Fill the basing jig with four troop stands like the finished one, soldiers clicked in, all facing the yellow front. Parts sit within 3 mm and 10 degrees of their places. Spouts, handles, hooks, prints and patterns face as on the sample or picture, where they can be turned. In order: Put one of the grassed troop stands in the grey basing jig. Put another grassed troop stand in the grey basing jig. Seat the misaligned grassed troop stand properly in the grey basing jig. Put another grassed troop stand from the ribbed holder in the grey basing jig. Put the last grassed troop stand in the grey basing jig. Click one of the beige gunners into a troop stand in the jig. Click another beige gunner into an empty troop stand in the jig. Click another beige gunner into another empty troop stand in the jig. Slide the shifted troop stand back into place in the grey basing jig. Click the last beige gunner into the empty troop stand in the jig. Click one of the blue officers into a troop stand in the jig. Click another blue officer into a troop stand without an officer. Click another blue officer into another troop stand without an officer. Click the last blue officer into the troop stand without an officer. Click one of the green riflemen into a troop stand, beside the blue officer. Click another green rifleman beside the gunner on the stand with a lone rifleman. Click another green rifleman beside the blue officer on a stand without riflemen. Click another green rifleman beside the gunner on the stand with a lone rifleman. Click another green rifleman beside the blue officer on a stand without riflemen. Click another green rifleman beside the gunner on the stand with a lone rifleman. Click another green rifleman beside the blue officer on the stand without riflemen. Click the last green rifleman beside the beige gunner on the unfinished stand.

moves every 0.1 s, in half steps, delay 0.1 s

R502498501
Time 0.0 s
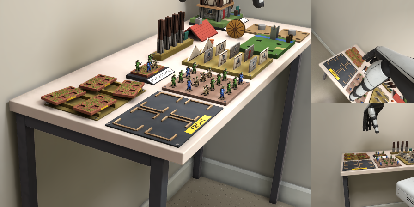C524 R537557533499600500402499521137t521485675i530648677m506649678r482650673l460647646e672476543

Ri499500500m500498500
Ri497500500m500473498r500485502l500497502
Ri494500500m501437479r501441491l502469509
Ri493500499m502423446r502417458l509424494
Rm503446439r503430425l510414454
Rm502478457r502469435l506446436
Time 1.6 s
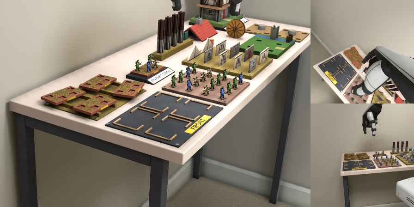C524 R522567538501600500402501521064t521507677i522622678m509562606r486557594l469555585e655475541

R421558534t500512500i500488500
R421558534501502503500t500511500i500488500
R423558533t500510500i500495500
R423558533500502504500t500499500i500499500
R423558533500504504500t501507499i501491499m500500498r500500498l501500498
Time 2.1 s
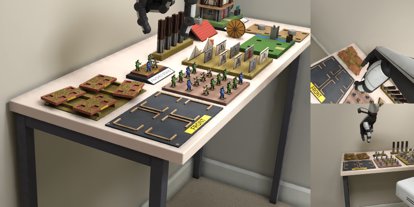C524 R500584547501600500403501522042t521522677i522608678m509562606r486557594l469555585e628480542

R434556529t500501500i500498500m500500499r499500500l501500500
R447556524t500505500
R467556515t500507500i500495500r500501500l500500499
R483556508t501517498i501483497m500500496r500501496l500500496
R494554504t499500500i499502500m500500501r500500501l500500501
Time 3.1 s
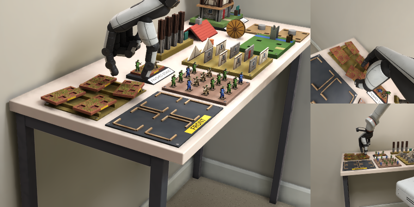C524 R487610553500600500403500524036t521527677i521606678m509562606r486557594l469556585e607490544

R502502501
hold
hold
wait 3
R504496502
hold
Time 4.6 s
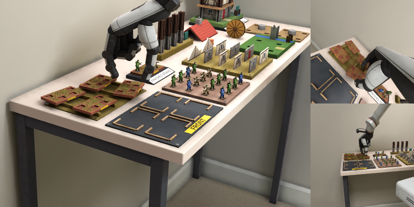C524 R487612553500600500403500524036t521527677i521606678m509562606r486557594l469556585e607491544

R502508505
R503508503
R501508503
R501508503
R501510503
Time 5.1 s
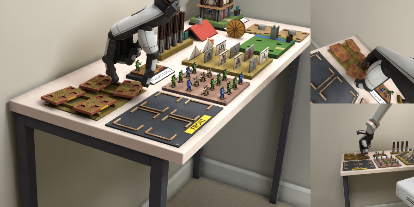C524 R487615554500600500403500524036t521527677i521606678m509562606r486557594l469556585e605492545

R502510501
R502510501
R502508501
R502510501
R502510501
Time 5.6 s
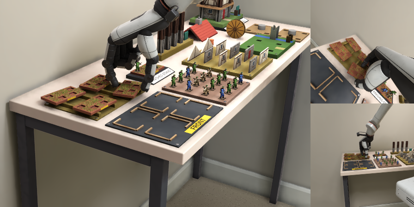C524 R487619554500600500403500524036t521527677i521606678m509562606r486557594l469556585e604493545

R502508501
R502508501
R502508501
R502498501
hold
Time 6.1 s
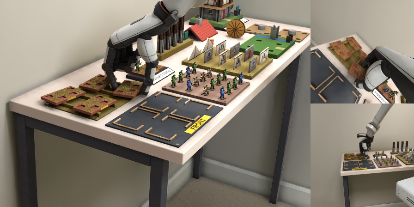C524 R487620554500600500403500524036t521527677i521606678m509562606r486557594l469556585e603493545

hold
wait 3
R503496499
R503494497498502499500
R503494499
R502494501
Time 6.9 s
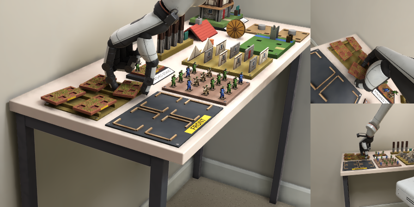C524 R487619554500600499403500524036t521527677i521606678m509562606r486557594l469556585e603493545

hold
hold
hold
Rt500508500i500495500
hold
Ri500495500
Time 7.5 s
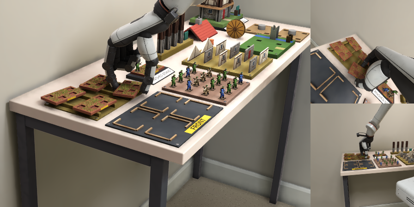C524 R487619554500600499403500524030t521532677i521604678m509562605r486557594l469556585e603493545

Rt500503499i500498499
Rt501506499i501493499m500500497r500500497l501500498
Rt501508498i501492499m500499495r500500496l501501496
Rr500500496
Rm500500495r500500496l501501496
Rm500500495r500500496l501501497
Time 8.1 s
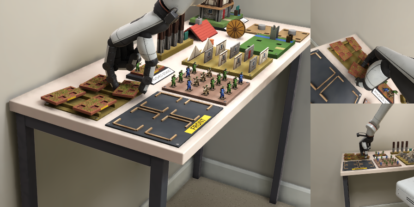C524 R487619554500600499403500524029t521533677i522604678m509561599r486557589l470557580e603493545

Ri501492499r500500496l501501497
Rm500500496r500501496l500501497
R503490499m500500496r500501496l500501497
R505472498
R520466489500506500500m500501496r499501496l500501497
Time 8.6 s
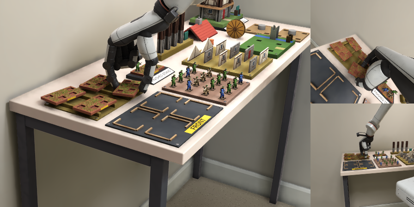C524 R488615553500600499403500525029t521533676i522604678m509561593r486558583l470558575e605492545

R544476476500514500500
R562490465501520498500
R572496458501526498500m500502498r500502498l500500499
R573502456501526498500
R560516466501520498500
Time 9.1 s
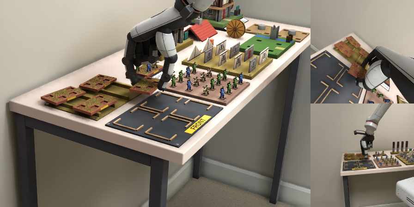C524 R505614543499600499410500545030t521533676i522604678m509564589r486560580l469559573e616485539

R538526480501512498500
R518524490
R508514497
hold
hold
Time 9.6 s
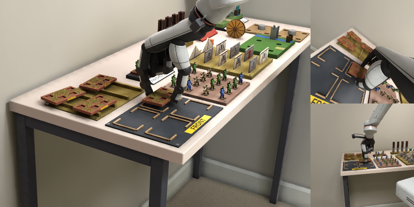C524 R508618541500600500412500548030t521533676i522604678m509564589r486560580l469559573e616485537

hold
R503502499500502500500
R504506495
R504506495500502500500
R503504499t501506499i500494499
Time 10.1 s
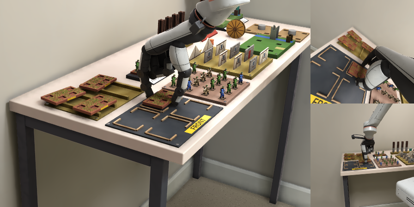C524 R508619540501600500413501549030t521533676i522604678m509564589r486560580l469559573e615486537

Rt500502500i500498500
Rt500499500i500501500
Rt500499500i500502500
R504502502500500500500t500499500i500503500
Rt500499500i500504500
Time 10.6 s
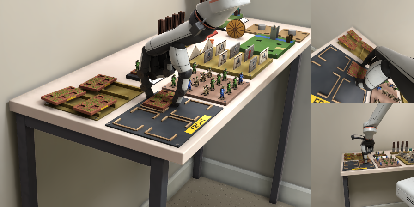C524 R508619540500600500413500549033t521530677i522604678m509564589r486560580l469559573e615486537

Rt500499500
Ri500504501
Ri500504501
hold
R501498503i500504500
R499484502
R492468498t500499500m500500501r500500501l500500501
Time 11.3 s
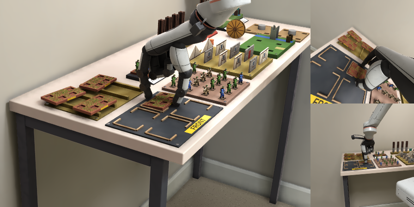C524 R508618540500600500413500549036t521529677i522609678m509564589r486560580l469559573e616485537

R470464488t500498500i500497500m500499507r500497504l500500504
R445474481500502500500m500499508r500497509l500499505
R420488472m500500508r500499506l501497507
R405494467500502500500t500499500m500500508r500499504l501498504
R397498466500504500500m500499507r500500503l501500502
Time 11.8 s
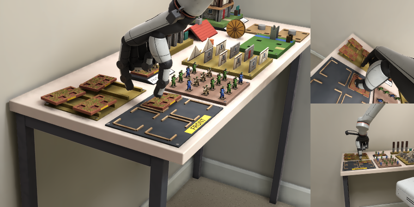C524 R491613534501600500414501550036t521527677i522606678m509563599r486558588l469556580e607491534

R397498466499504502500m500499506l501500502
R412498471m500500502r500500503
R433496478500502504500m500500502r500500503l500500502
R462496487r500500503l500500502
R483496494r500500503
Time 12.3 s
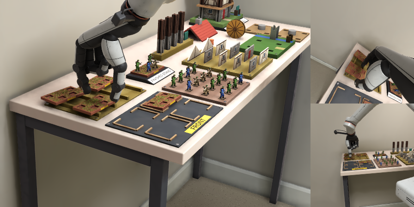C524 R470613527501600500415501553036t521527677i522606678m509562605r486557592l469557583e592504530

Rl501499501
Rl501499501
hold
hold
R501512503
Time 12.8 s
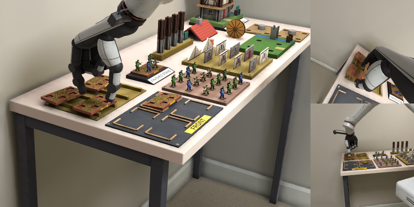C524 R469613527500600500415500552036t521527677i522606678m509562605r486557594l470556584e592504530

R499526502500502500500
R500528500
R500518500t500503500i499497500
R504508502t500506500i499495500
R504502502i500495500
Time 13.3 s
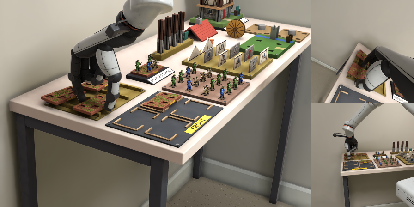C524 R469619527500600500415500553033t521530677i521604678m509562605r486557594l470556584e590507529

Rt500505500i500494500
Rt500503499i500495499m500500499r500500499
Rt501506498i501492498m500500496r500500496l500500497
Rt501507498i501492498m500499495l501500496
R502496501t501509499m500500495r500500496l501501496
R504482502m500500495r500500496l501501496
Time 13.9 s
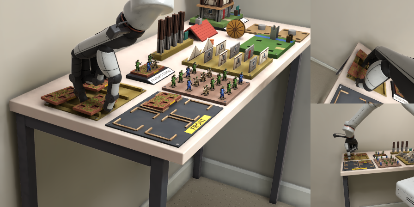C524 R469619527500600500415500553030t522531676i522602678m509562600r486557589l470556580e590507529

R507470499m500500496r500500496
R524470491500498500500m500500496r500501496l500501497
R546480481500496500500t500508499i501492499m500500496r500501496l500501497
R571486471500494500500
R587494465500494500500m500500496r499501496l500501497
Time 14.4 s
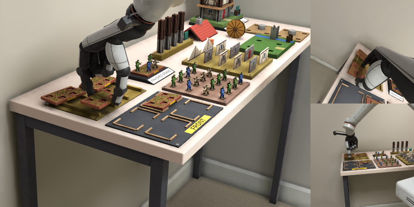C524 R481613521499600500414500550030t521531677i522602678m509562593r486558584l470558575e598498529

R582502465
R571508471499496497500m500501497r499501497l500501498
R549518480
R526524492m500502498r500502498l500501499
R512520497
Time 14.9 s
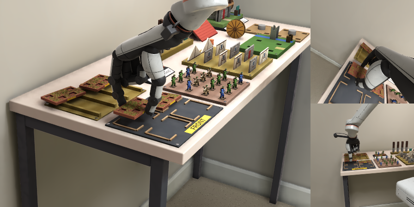C524 R494617515500600500412500548031t521531677i522602678m509563590r486559580l469559573e606492527

R504508500
hold
hold
hold
hold
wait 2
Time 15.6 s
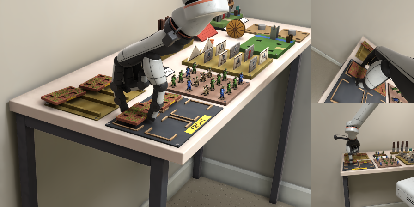C524 R494618515500600499412501548031t521531677i522602678m509564589r486560580l469560572e606493527

hold
R502502501
R500504500
R499504502
R501502503t501506499i500494499r500501500
R504502502t500502500i500498500
Rt500499500i500501500r500499500
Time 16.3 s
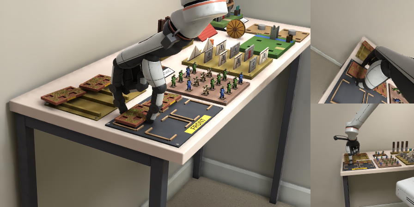C524 R494619515500600499412500548031t522531677i521602678m509564589r486560580l469560572e605493526

Rt500499500i500501500r500499500
Rt500498500i500502500
Rt500498500i500503500
Ri500504500
Ri500505500
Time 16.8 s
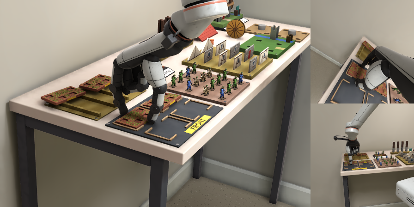C524 R494619515500600500412500548035t521528677i521603678m509564589r486559580l469560572e605493526

hold
Ri500504501
R503496503
R509484515
R517468530
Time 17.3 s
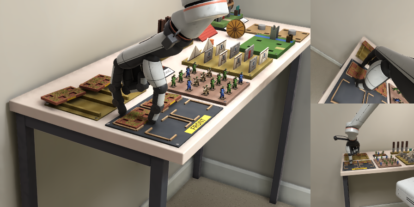C524 R494619516500600500412500548038t521527677i521608678m509564589r486559580l469560572e606493527

R531450552t500499500i500498500m500498507r500500505l501497504
R544446571m500497510r500499505l500498504
R548466582m500497511r500498510l501497507
R547494581m500500509
R539522564m500501506r500499506l500500502
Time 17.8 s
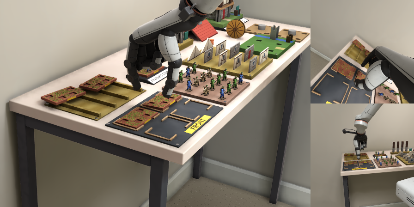C524 R505609535500600499412500548036t521527677i521607678m509561601r486557590l469556580e619484536

R527538543l500500502
R514544522m500500502r500500503l500500502
R506538507
R502520501l501500502
R503508499l501500502
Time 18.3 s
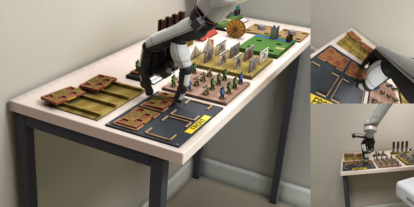C524 R508619541500600499412501548036t521527677i521607678m509562605r486557594l469556582e616485537

hold
Rl500499502
hold
Ri500499499l500500501
Rt500504500i500496500
Rt500506500i500494500
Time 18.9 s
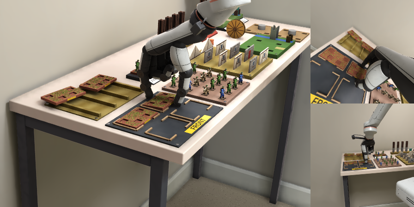C524 R508619541500600500412500548034t521528677i521605678m509562605r486557594l470556585e616485537

Rt500506500i500495500
Rt500505500i500494500
Rt500503499i500496499l501500499
Rt500506499i500493499m500500497r499500497l501500497
Ri501494499m500499495r500500496l501500496
Rt501507499i501493499r500500496
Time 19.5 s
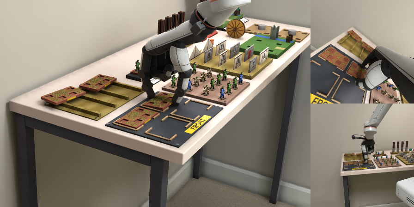C524 R508619540500600500412500548028t521532677i521601678m509561602r486557591l470556582e616485537

Rm500500495r500500496l500500496
Rr500501496l500501497
Rt500507499i500495499m500501497l500501497
hold
R499502502t500506499m500501498r499501498l500501499
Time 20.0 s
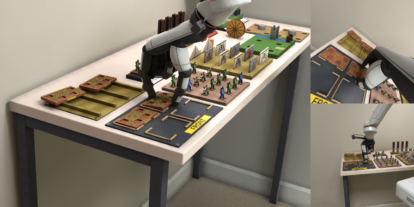C524 R508619540500600500412500548026t521533677i522598677m509562597r486558586l470557578e616485537

R497502503
Rt501506499i501496500
hold
Rt501507499i501496500m500500499r500501499l501500499
hold
Ri500496499m500501497r500502497l501501498
Ri500497499m500501497l500501498
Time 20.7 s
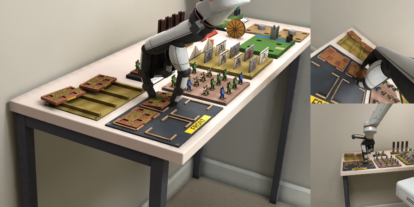C524 R508619541500600500412500548024t521534677i522596677m509563594r486559584l469558576e616485537

R502498501500500500500t500505499i500498500
hold
Rm500500501
Rl501499501
R502498501
hold
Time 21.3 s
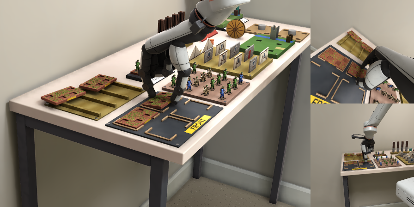C524 R508618541500600500412500548024t521534677i522596678m509563593r486560582l469558575e616485537

Rt500506499i500496499r500500501
hold
hold
R501500503t500503500i500498500
R499502502t501500500i501500500r500500499
R499504502t500499500i500501500
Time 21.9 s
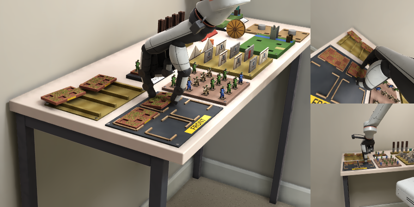C524 R508619541500600500412500548025t521533677i522596678m509563593r486560583l469558575e616485537

Rt500499499i500503500
Rt500499500i500505501
Rt500498500i500506501
Rt500494500i499512501m500500503r500498503l500499502
Ri499512500m500499508r500497505l500500504
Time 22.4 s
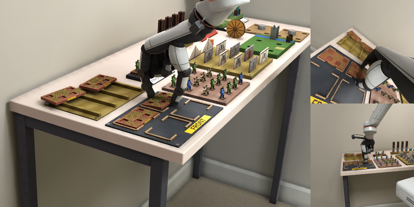C524 R508619541500600500412500548032t521529677i522602678m509563594r486559583l469557576e615486537

Rt501497500i500508500m500499510r500496505l500499505
Ri500504500r500498505l500500504
Ri500498500m499500504r500500503
R502496501t500501500m499500502r500500503l501500502
R499488502i500497500r500500503l501500502
